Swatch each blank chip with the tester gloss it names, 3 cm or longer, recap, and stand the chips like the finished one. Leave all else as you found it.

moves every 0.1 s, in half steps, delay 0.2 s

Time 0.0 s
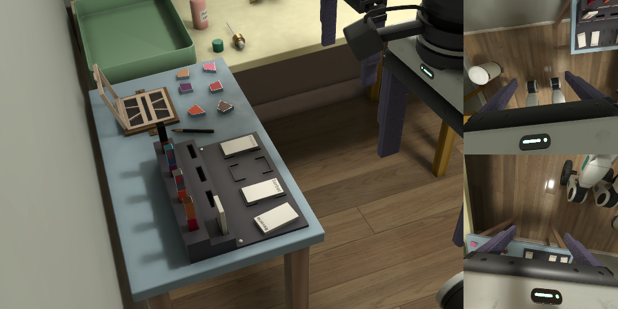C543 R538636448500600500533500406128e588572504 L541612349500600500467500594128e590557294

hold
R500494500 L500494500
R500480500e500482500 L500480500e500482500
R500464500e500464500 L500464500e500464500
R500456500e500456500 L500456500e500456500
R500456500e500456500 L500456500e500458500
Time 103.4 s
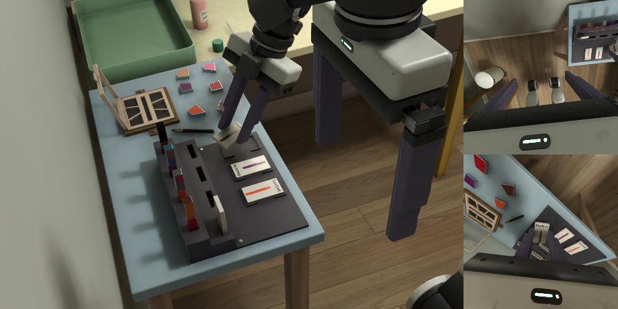C543 R485663439457589487573526437035e565582499 L522599342500600500467500594128e571544287

R482480494537436539500
R480484494541438540500
R478486494543440542500
R477488492545444542500
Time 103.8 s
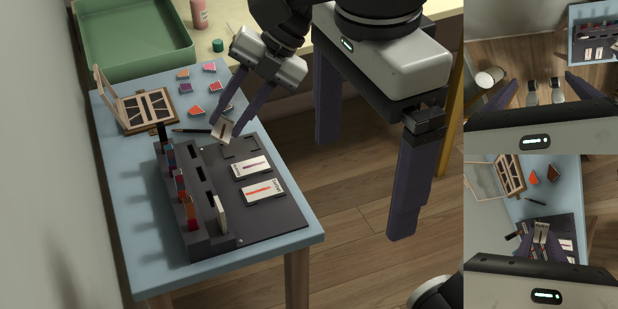C543 R482659438442580482581556483035e570578501 L522599342500600500467500594128e571544287

R477490492549448542500
R475494492552450545500
R475496492554452545500
R473494492554456545500
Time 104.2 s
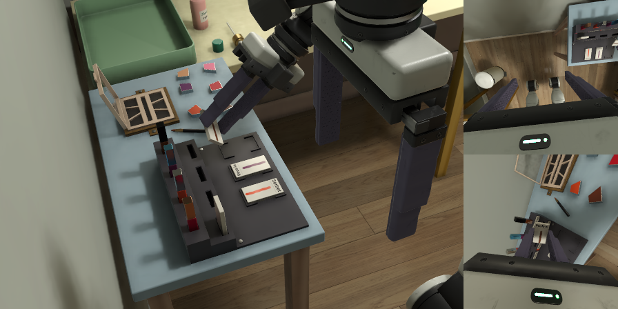C543 R476656436426564478550574545035e570578501 L522599342500600500467500594128e571544287

R472496494556460547500
R476498494560464547500
R480500494562468547500
R484504495560472545500
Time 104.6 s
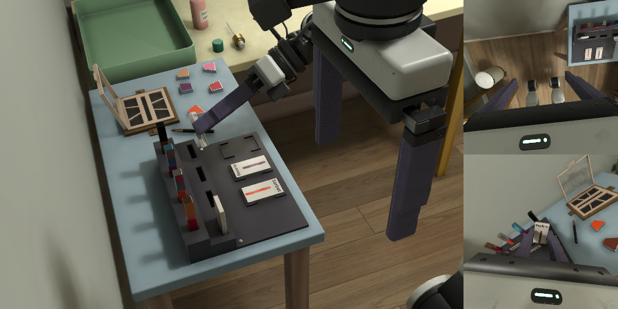C543 R471655435415546474504555584035e567581500 L522599342500600500467500594128e571544287

R488508495555478541500
R494504496534486527500
R498502498513494511500
hold
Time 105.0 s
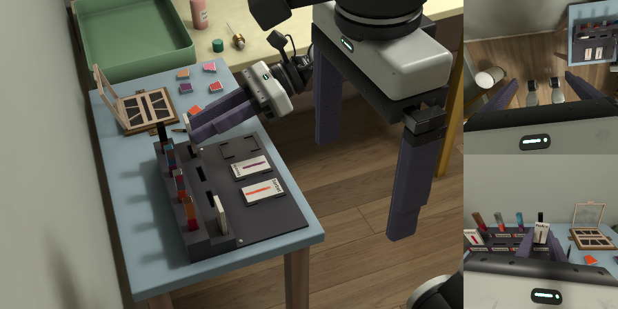C543 R467656433408529472473508596035e563588498 L522599342500600500467500594128e571544287

R500500500502500500500
hold
hold
hold
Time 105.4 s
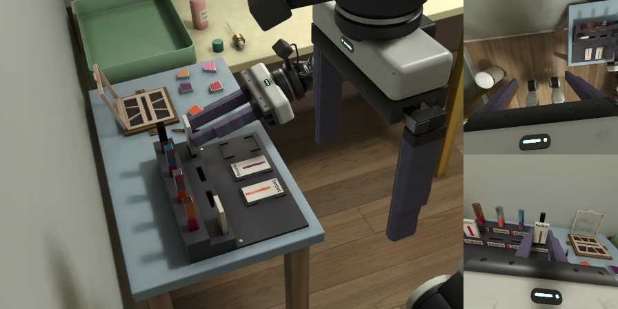C543 R467657433408526471470500595035e563589497 L522599342500600500467500594128e571544287

R500502500
R500508500
R500516500
R500522500
R500520500
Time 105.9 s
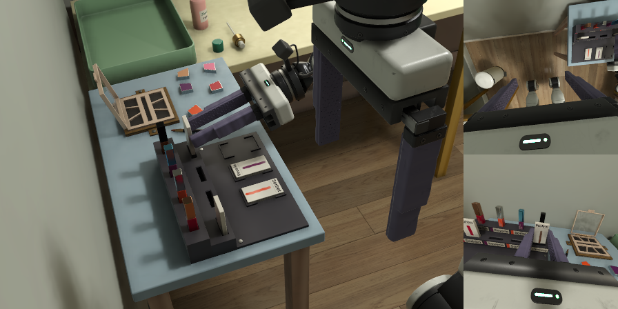C543 R467657433408526471470500596035e562589497 L522599342500600500467500594128e571544287

R500514500
hold
Re494496497
R500500500
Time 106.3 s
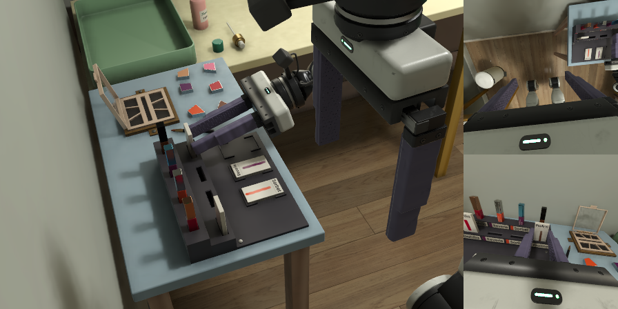C543 R467661433408526471470500595035e561592496 L522599342500600500467500594128e571544287

hold
hold
R500500500500500500512
hold
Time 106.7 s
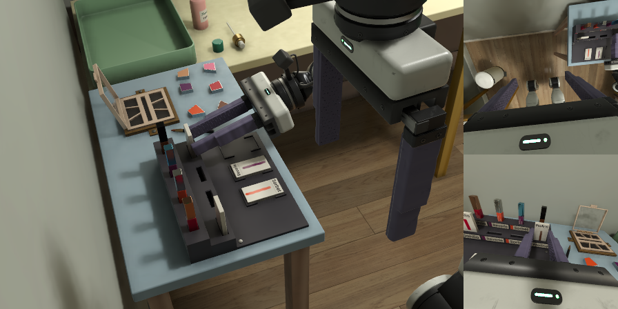C543 R467662433408526471470500596035e561591496 L522599342500600500467500594128e571544287

hold
hold
R502500502500500498500
R512498505505500486500
R523496508508500473500
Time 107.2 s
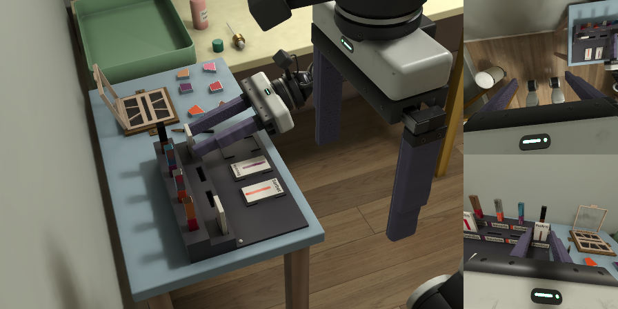C543 R467662433408526471470500596047e561591496 L522599342500600500467500594128e571544287

R528496506511500467500
R526498500511500465500
R521500494511500467500
R519502490511500467500
